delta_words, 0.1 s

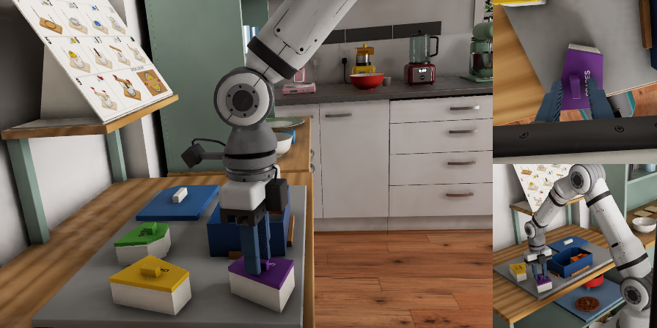R -8 290 543, 0 100 0, 36 0 93, 30. Camera 366, -2 27 96, 100 8 0

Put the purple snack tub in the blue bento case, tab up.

R down 4 close 22
